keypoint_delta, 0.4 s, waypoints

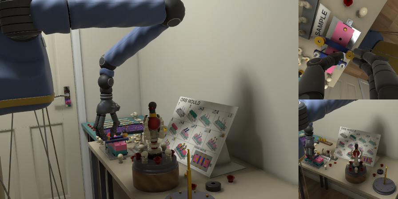R -226 401 1529, -3 100 -2, -68 -3 -73, 26, tips 0 -25 176, 15 23 177, -15 24 178. Base. Camera 505, -1 15 99, 100 5 0

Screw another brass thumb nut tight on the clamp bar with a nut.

R495500501472499506540501490t500500500i500500500m500499500 B500500500
